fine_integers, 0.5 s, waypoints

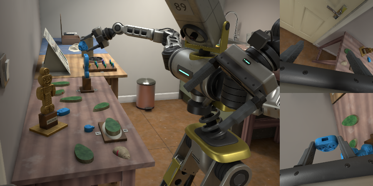R 364 -706 241, 84 -29 -46, -46 5 -88, 56. L 278 411 316, 72 -14 -68, 14 -93 34, 110. Base. Camera 569 849 514, -31 -89 -33, -95 31 4
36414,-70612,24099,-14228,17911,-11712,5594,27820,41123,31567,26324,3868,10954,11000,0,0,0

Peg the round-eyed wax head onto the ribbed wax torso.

36667,-67192,25789,-18828,13396,-14351,4594,27815,41135,31563,26321,3868,10955,11000,1,2,1
